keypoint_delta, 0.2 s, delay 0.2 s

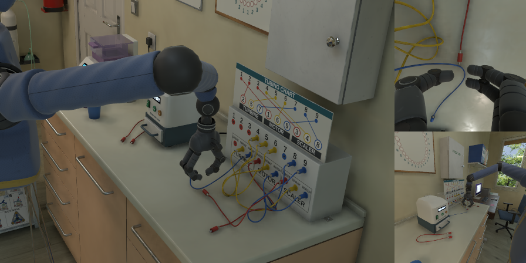R 68 946 1612, -1 100 0, -86 -1 -52, 24, tips 0 -24 158, 15 23 160, -15 22 160. Base. Camera 1909, 2 44 90, 100 -5 0

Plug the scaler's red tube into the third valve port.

R500520500504500504496500499t500500500i500500500m500501499 B500500500
